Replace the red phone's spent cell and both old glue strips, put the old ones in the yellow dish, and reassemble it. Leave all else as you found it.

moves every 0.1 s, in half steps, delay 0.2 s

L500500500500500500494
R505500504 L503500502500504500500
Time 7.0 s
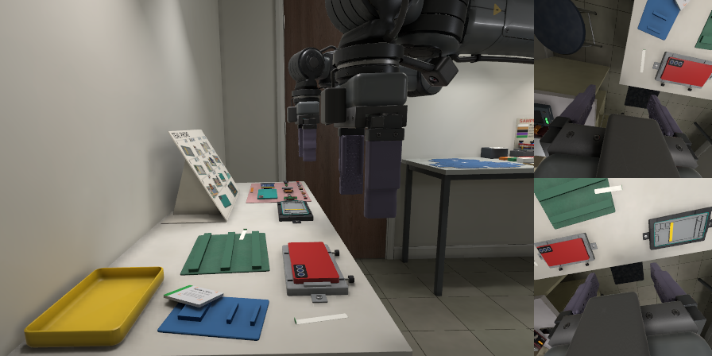C509 R523516439500600500502500600094e607465472 L524518334500600500501500600094e612470355

R510498510500502500500 L510502507500508500500
R522494521500508500500 L522504514500516500500
R537492535500512500500 L534508521500526500500
R550490550500514500500 L547512530500538500500
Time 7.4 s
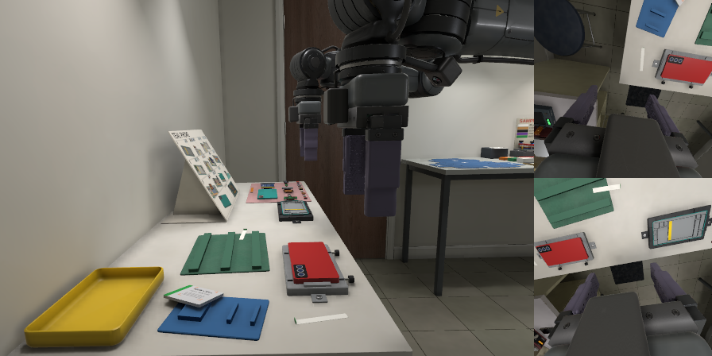C509 R525515442500600500504500600094e610467474 L526518336500600500508500600088e614471356

R560488560500518500500 L560514540500548500500
R567486564500520500500 L571514548500558500500
R570484567501520498500 L579516551500564500500
R570484567501520498500 L583518552501568498500
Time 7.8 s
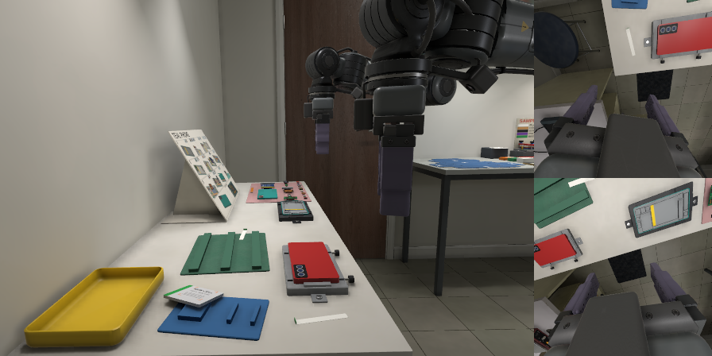C509 R538513454499600500517500599094e623473481 L539521344500600500543500590088e628475361

R570484567500520500500 L584518555501568498500
R570484567500520500500 L584518555500568500500
R569484568501520498500 L585518553500568500500
R567486567501520498500 L579518551500564500500
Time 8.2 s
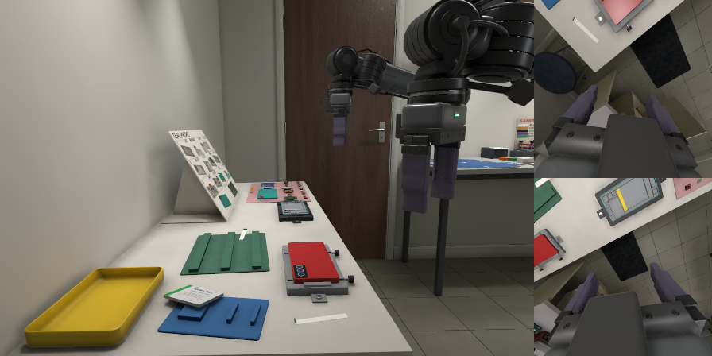C509 R553509469499600500532501595094e639476490 L558525356500600500583500556088e647476368

R567486564500520500500 L571516548500560500500
R561486558500518500500 L561512538501550498500
R551488548501514498500 L549510531501540498500
R534492535501510498500 L533506522500528500500
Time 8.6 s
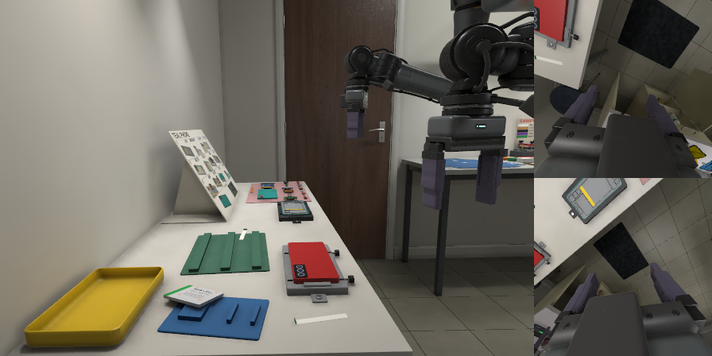C509 R568505484499600500546501589094e654476495 L574528366500600500599500513088e663474371

R521496523501508498500 L520504513500516500500
R512498511 L508502506500508500500
hold
L500500500
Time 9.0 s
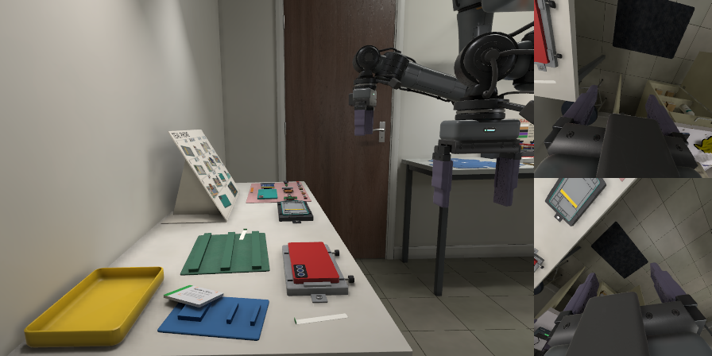C509 R574504489500600500551500586094e660475496 L579529370500600500600500498088e668473370

hold
hold
B503499500
B512497500
B525494500
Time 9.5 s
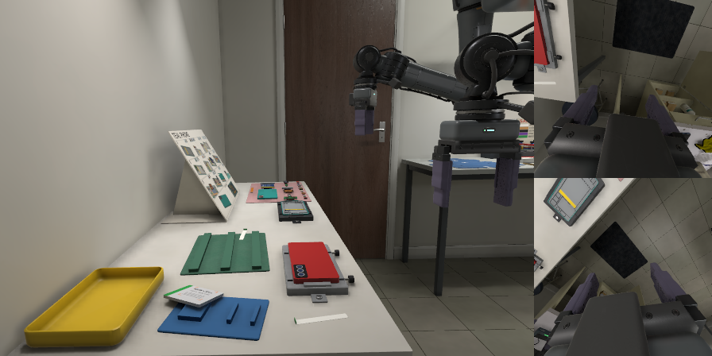C509 R574504489500600500551499586094e659475496 L579529370500600500600500498088e668473370

B537490501
B547488501
B553486501
B558485501
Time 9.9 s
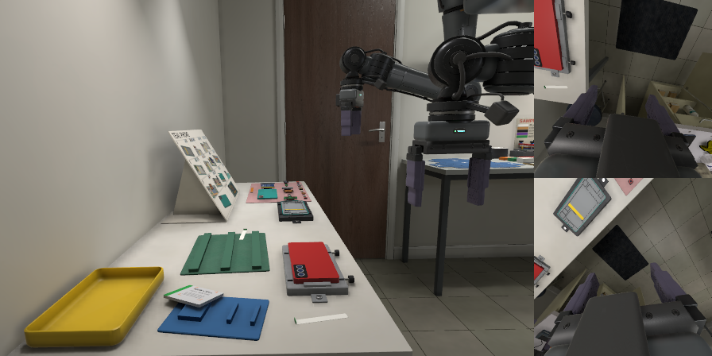C509 R559504493500600501551499586094e644475501 L564529374500600500600500498088e653473374

B560484501
B559484501
B555485501
R503500500 B550487500
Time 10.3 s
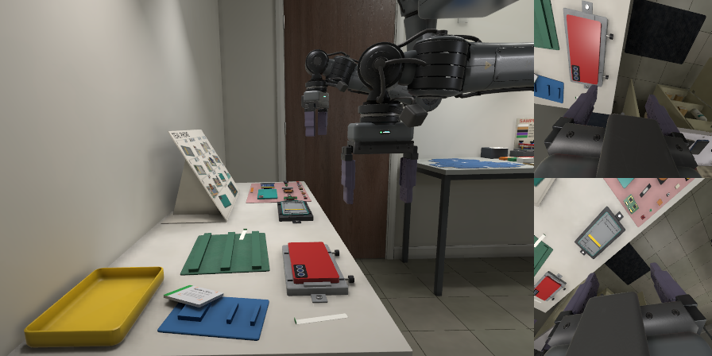C509 R532504500500600501551500586094e618475508 L538529381500600500600500499088e627473381

B542489500
B532492501
L506502499 B520495501
B508498500
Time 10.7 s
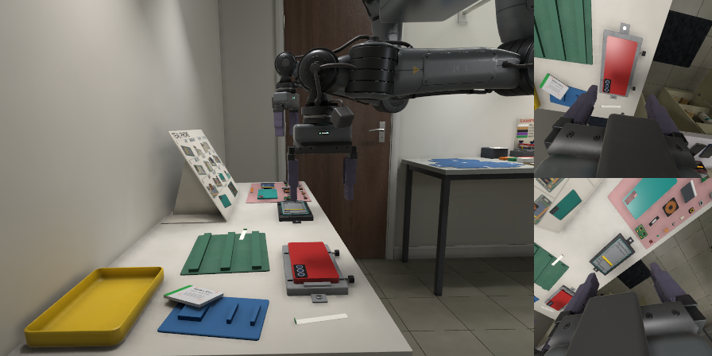C509 R512504506500600501551500586094e598475513 L518529387500600500600500499088e607473387

hold
hold
hold
hold
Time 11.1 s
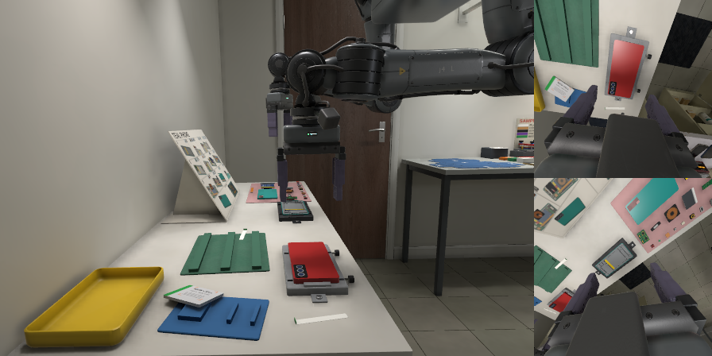C509 R511504506500600500551499586094e597475514 L517529387500600500600500499088e606473387

hold
hold
R500504500 L500504500
R500514500e500514500 L500514500e500514500
R500530500e500532500 L500530500e500532503
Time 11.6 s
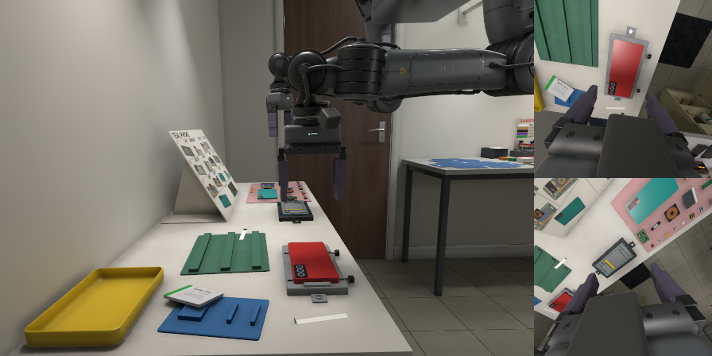C509 R511504506500600500551500586094e597475514 L517529387500600500600500499088e606473387

R500542500e500542500 L500542500e500542500
R500550500e503542500 L500550500e500542493
R500550500e503540500 L500550500e499542494
R501544498e501540498 L500544500e500540500
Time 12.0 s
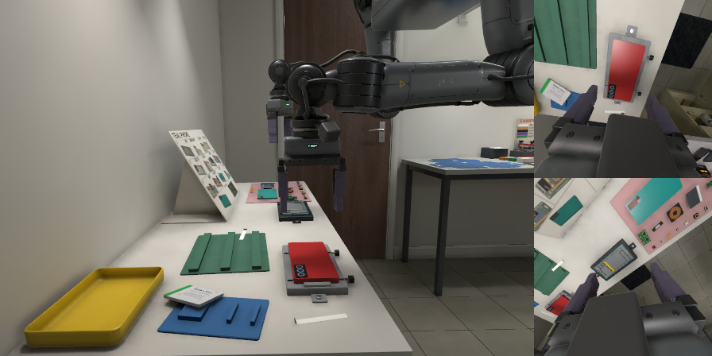C509 R511512506500600501551499586094e597483513 L517537387500600500600500499088e606481386

R500538500e500540500 L499538502e500540503
R500536500e500540500 L500538500e502540501
R500534500e497540500 L500536500e500540503
R500526500e496538502 L500524500e501538508
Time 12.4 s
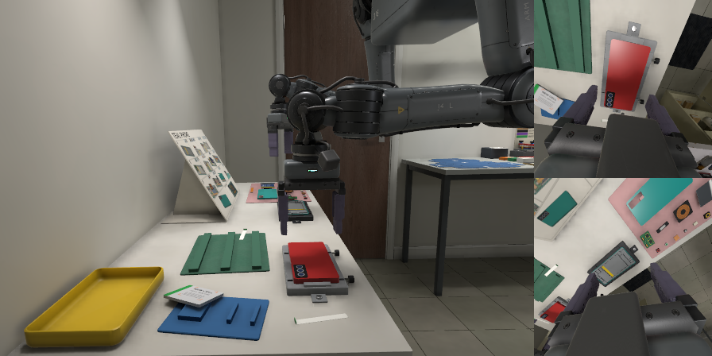C509 R511522506500600500551500586094e597492513 L517547387500600500600500499088e606490386

L500510500e500520507
hold
L500500500
hold
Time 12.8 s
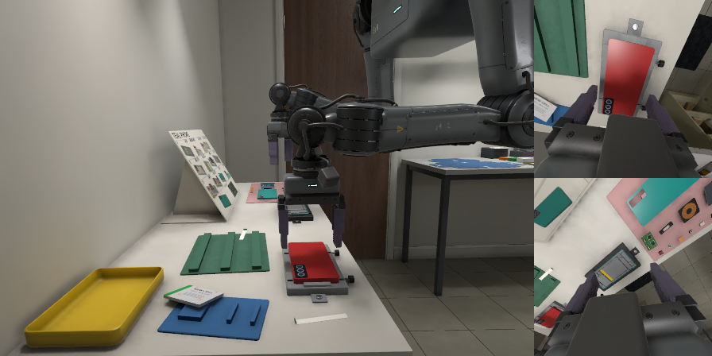C509 R511526506500600501551500586094e597497514 L517551387500600500600500499088e606495387

hold
L499508502
L500516503
L500526503
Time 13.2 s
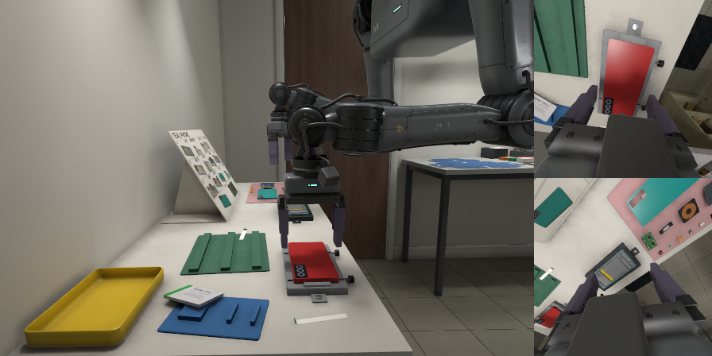C509 R511526506500600500551499586094e597497514 L517551387500600500600500499088e606495387

L501534506
L499530504
L500518503
L500508500
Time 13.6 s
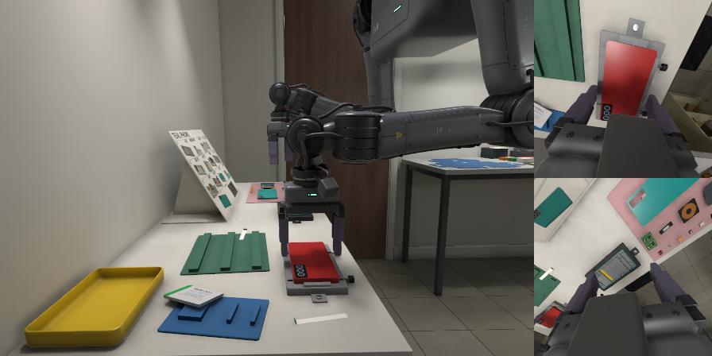C509 R511526506500600500551499586094e597497514 L517557388500600500600500499088e605495382

hold
hold
L500500500500502500481
hold
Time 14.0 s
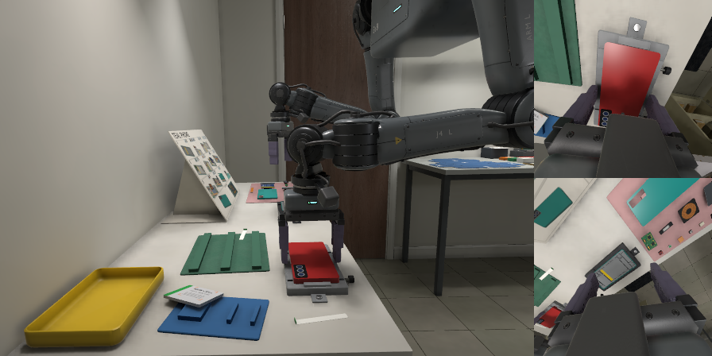C509 R511526506500600500551499586094e597497514 L517559388500600500600500499088e605495381

hold
hold
hold
hold
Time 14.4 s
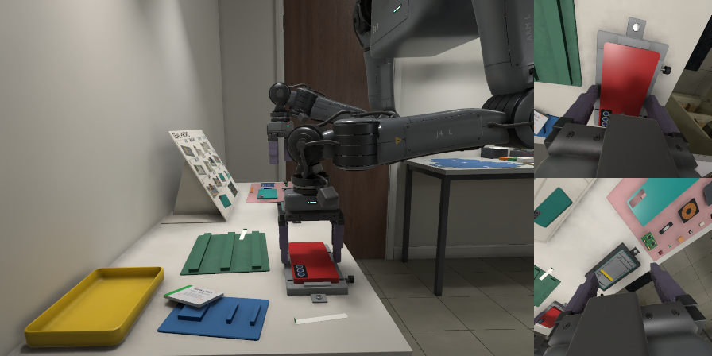C509 R511526506500600500551499586094e597497514 L517559388500600500600500498081e605495381

hold
hold
L500500500500500500494
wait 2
L500490500
L502482501
L502474507
L505480516
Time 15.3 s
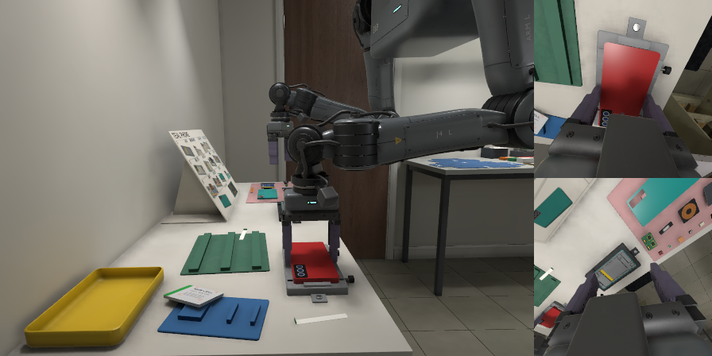C509 R511526506500600500551499586094e597497514 L517557388500600500600500498075e605495382

L509488534
L515492554
L521494576
L526498592
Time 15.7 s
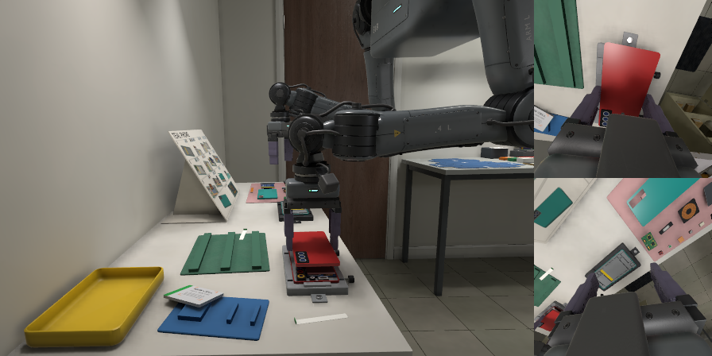C509 R511526506500600500551499586094e597497514 L519554395500600500600500498075e607495381

L527500598
L528500599
L530502600
L528506596
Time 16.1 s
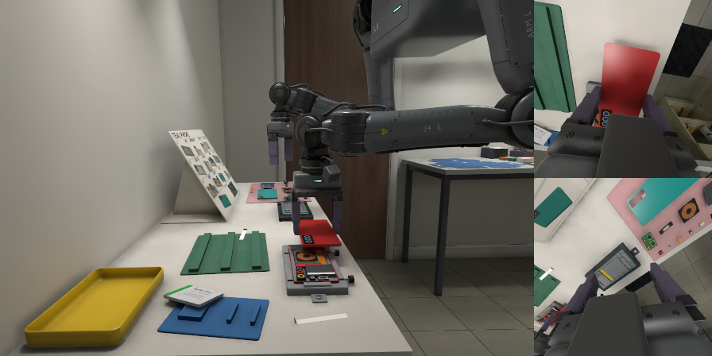C509 R511526506500600500551499586094e597497514 L525554416500600499600500498075e603495373

L523516585
L518524569
L512532541
L504534518
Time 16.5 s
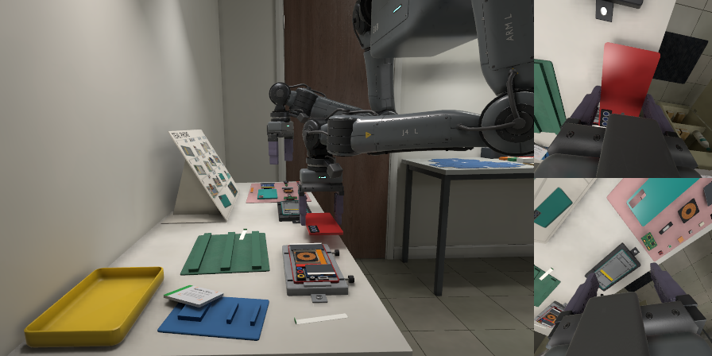C509 R511526506500600501551499586094e597497514 L531557435500600499600500498075e594497372

L502528504
L502522501500498500511
L500512500
hold
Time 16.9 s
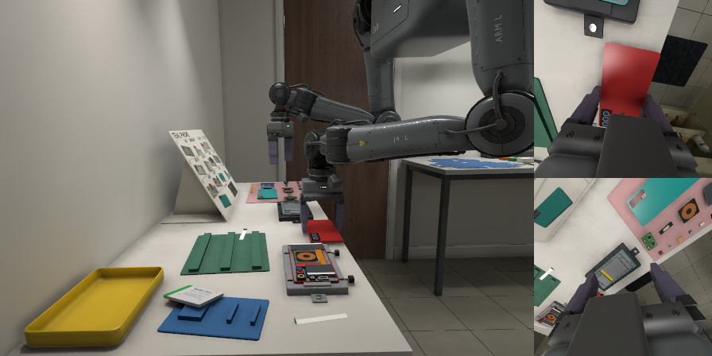C509 R511526506500600501551499586094e597497514 L531563437500600500600500499075e590497371

hold
hold
hold
hold
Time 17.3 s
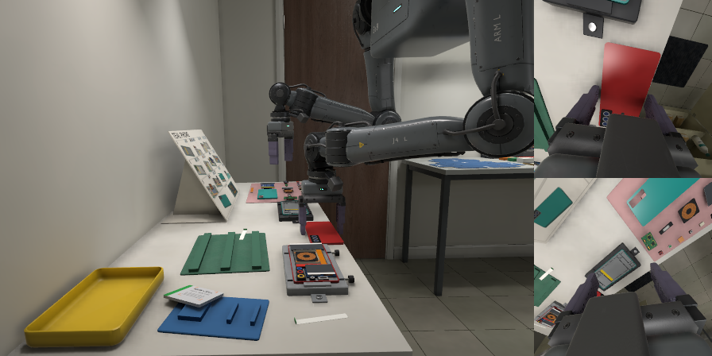C509 R511526506500600500551499586094e597497514 L531564437500600500600500499086e590497371

hold
L500492500
L498482499501502498490
L498470496
L497460488500500500500
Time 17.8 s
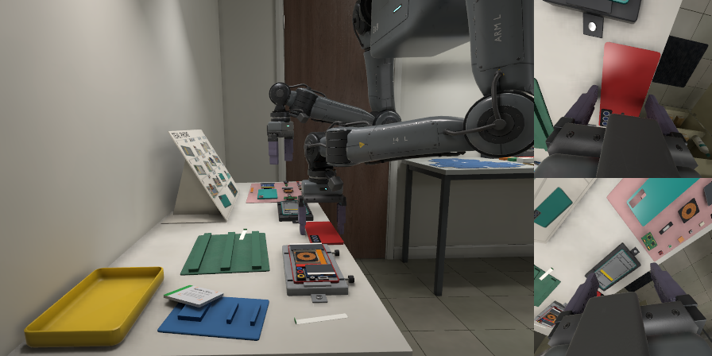C509 R511526506500600500551500586094e597497514 L531562437500600500600500499086e591497372

L487462468
L479470449
L470482430
L467492418
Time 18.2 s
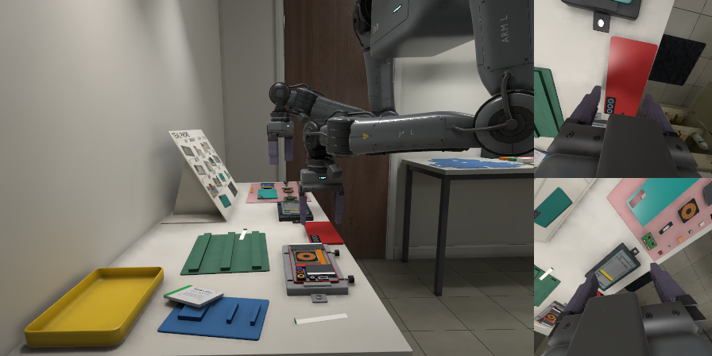C509 R511526506500600500551500586094e597497514 L529555432500600500600500498076e597497374

L467498415
L467502418
L470504430
L477508445
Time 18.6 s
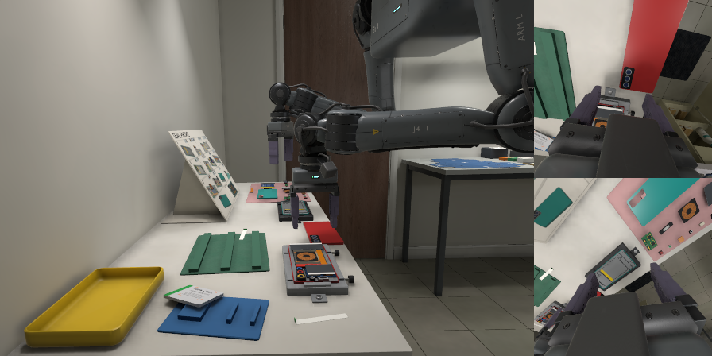C509 R511526506500600500551500586094e597497514 L522553414500600500600500498076e603496378

L485512464
L492510481
L496506492
hold
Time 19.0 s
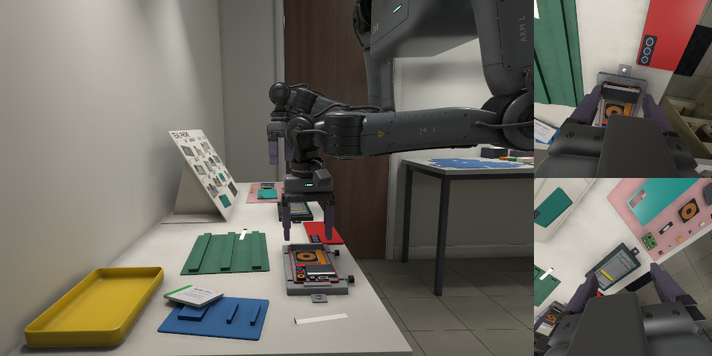C509 R511526506500600500551500586094e597497514 L518555404500600500600500498076e603496380

hold
hold
L500508503
L500514503
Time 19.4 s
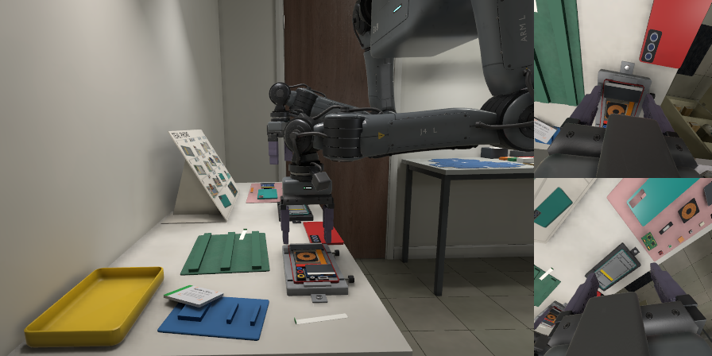C509 R511526506500600500551499586094e597497514 L517555403500600500600500498076e603496379

L500516500
L500514500
L500508500
hold
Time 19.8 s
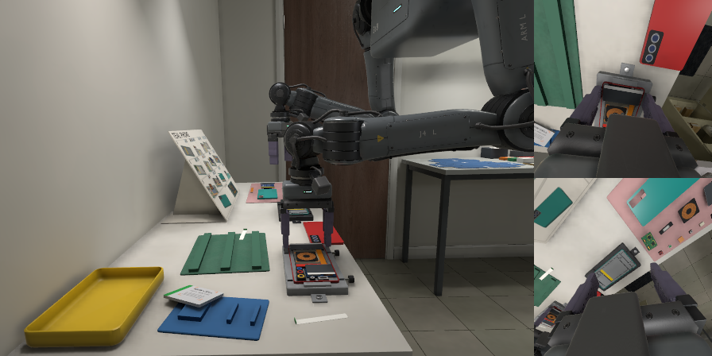C509 R511526506500600500551499586094e597497514 L517558403500600500600500498076e602496377

L500500500
L500500500500500500485
hold
hold
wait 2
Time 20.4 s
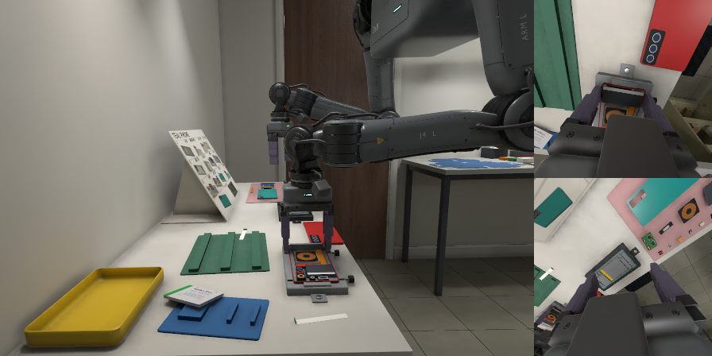C509 R511526506500600500551499586094e597497514 L517559403500600500600500498068e602496377

hold
L500500500500500500494
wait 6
L500492500
L500482500
L492472504
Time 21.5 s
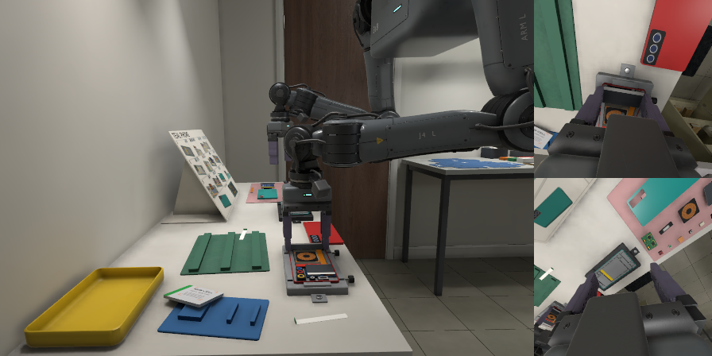C509 R511526506500600500551499586094e597497514 L517559403500600500600500499067e602496377

L482472514
L457480528500498500500
L436488539500496500500
L421494548500494500500
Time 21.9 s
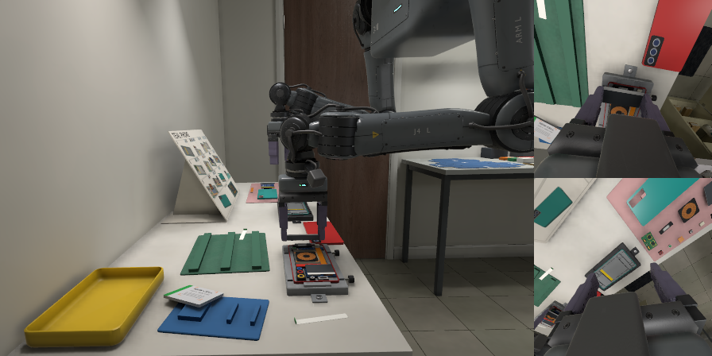C509 R511526506500600500551499586094e597497514 L512553406500600500600500499067e597497382

L416502552500494500500
L424512545
L441522535500496503500
L466524522
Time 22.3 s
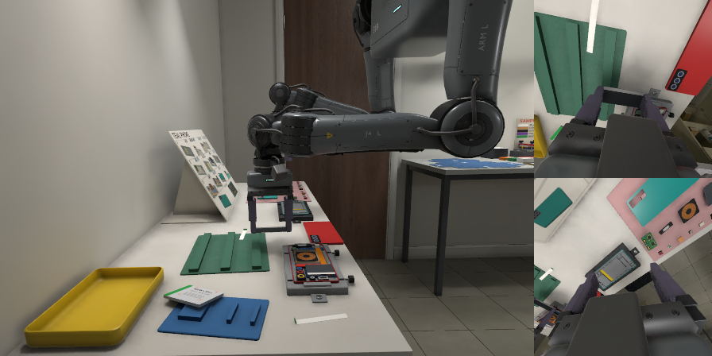C509 R511526506500600501551499586094e597497514 L495554417501600500600499503067e578498385

L487522508
L499514502
L500504500500500500500
hold
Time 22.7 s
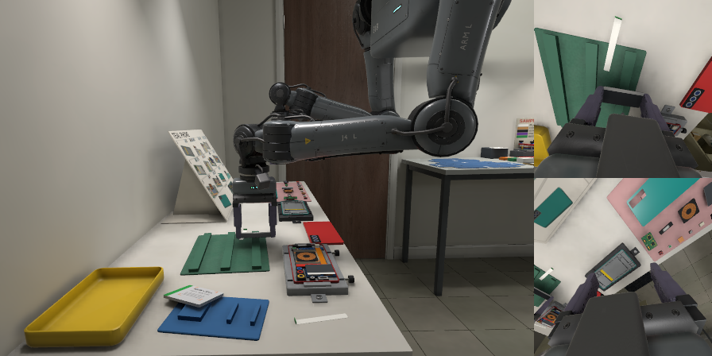C509 R511526506500600501551499586094e597497514 L490558420499600500600501504067e572498385

hold
L500508500500502500500
L501516498
L501516498500502500500
L500512500500502500510
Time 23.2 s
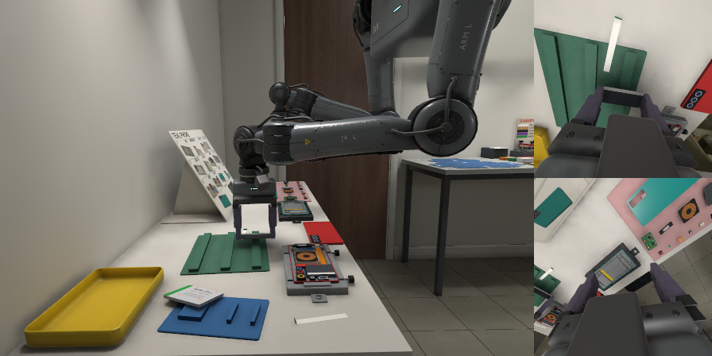C509 R511526506500600500551499586094e597497514 L490560420500600500600500503067e572498384

L500508500500500500508
hold
L500502500
hold
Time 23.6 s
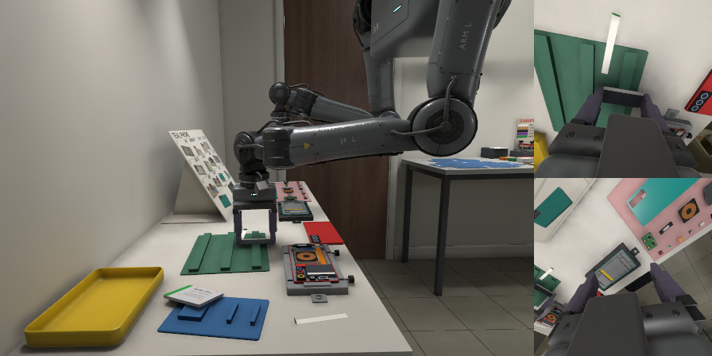C509 R511526506500600500551500586094e597497514 L490562420500600500600500503067e572498384

hold
hold
hold
L500488500
L501476498500502500469
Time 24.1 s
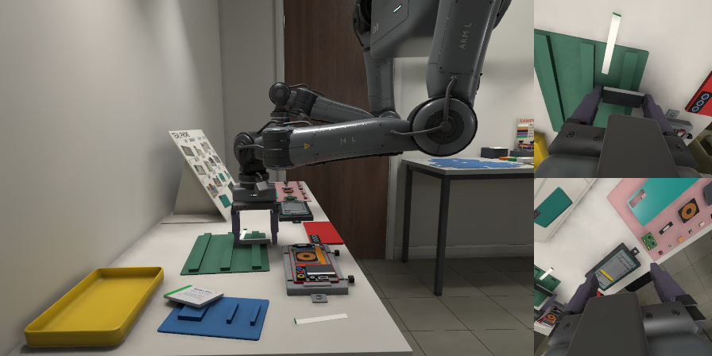C509 R511526506500600500551499586094e597497514 L490562420500600500600500503075e572498384

L506468492500510500500
L514462481500520503500
L526470465499536504500
L538482453498552506500
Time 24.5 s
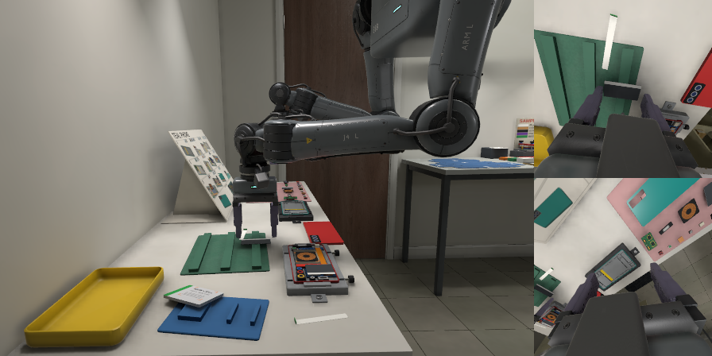C509 R511526506500600500551499586094e597497514 L492555418499600500600501495055e575498385

L545492441498562509500
L549498434496570509500
L552500431493572510500
L551500433493572510500
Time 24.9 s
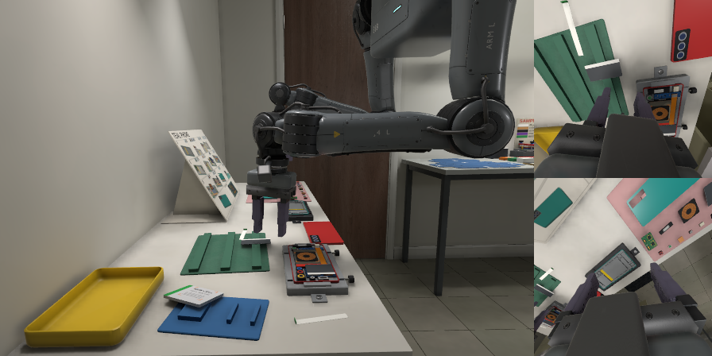C509 R511526506500600500551500586094e597497514 L501553405492600500587507451044e589498381

L551502433493572510500
L551502433490572510500
L548500433488570509500e547476408
L544502438488566509500e539460379
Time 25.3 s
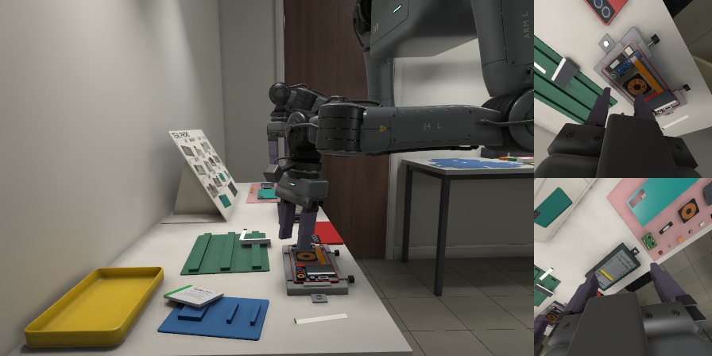C509 R511526506500600500551499586094e597497514 L513553390484599500546507412044e601495369

L538506449491554508500
L531508458494542505500
L519510474495528504500
L510510490498514503500
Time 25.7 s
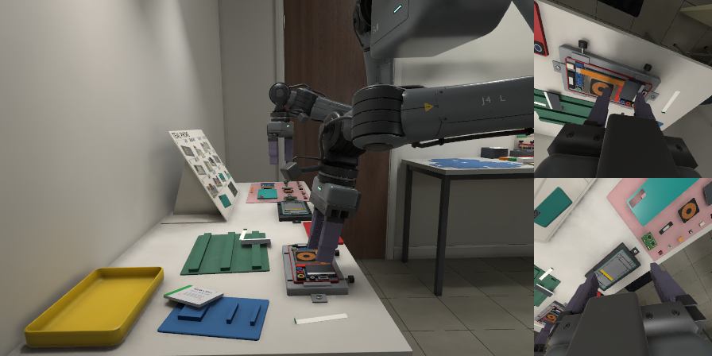C509 R511526506500600500551500586094e597497514 L521553378479598500505501400044e607484342

L505508496499506502500
hold
L498500499
hold
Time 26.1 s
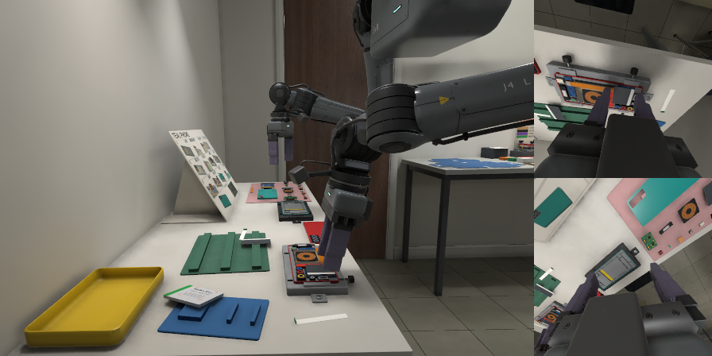C509 R511526506500600500551500586094e597497514 L523555377477597501498500400044e607480335

hold
L500506500
L500512497
L500514497
L500514500500498500500
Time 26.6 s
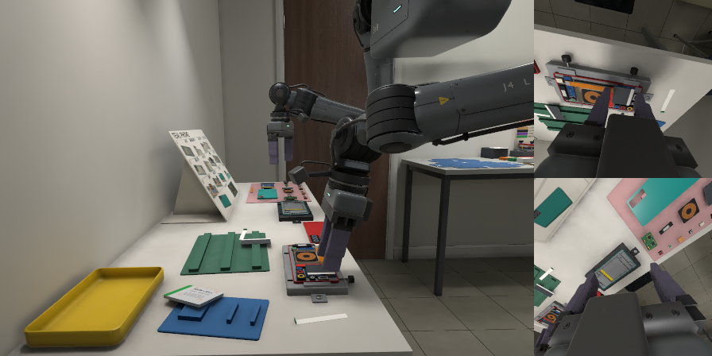C509 R511526506500600500551499586094e597497514 L523556377477597501498500400044e607480335

hold
hold
hold
L500500500500500500488
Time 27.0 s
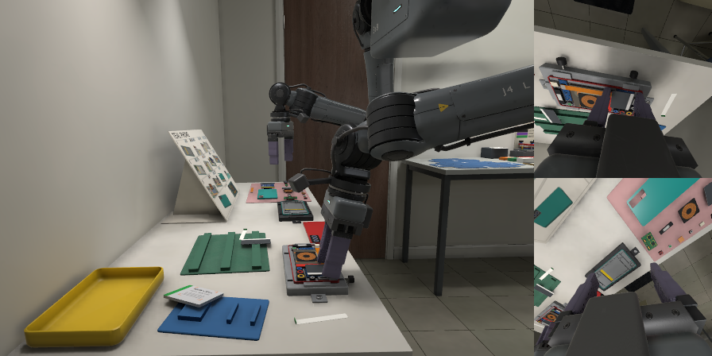C509 R511526506500600500551499586094e597497514 L523558377477597500499500400044e607480334

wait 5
L500500500500500500494
hold
hold
L500494500
L500488500
L497480500500498500500
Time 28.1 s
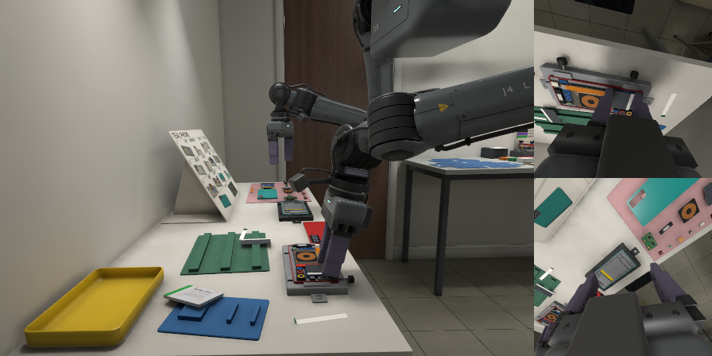C509 R511526506500600500551499586094e597497514 L523558377477597500499500400037e607480334

L495478504501494498500
L486482509501480496500e501538561
L476486515502466494500e495554594
L469492522502454494500e484558618
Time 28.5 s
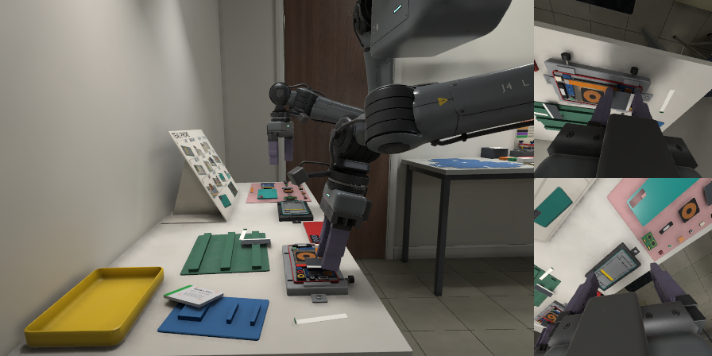C509 R511526506500600500551500586094e597497514 L522554377478598500503501400037e607484341

L459496524502442494500e474550621
L455498526502436494500
L454500528499434494500
L455500526498434496500
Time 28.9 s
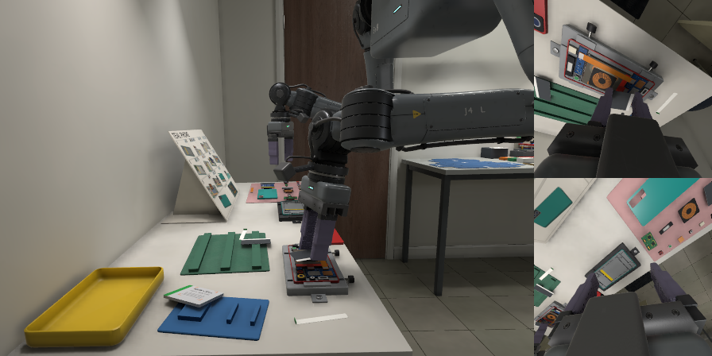C509 R511526506500600501551499586094e597497514 L514553382484599495541502409037e602495366

L454500525497434498500
L455500526496434499500
L454500528494434501500
L455502526496434502500
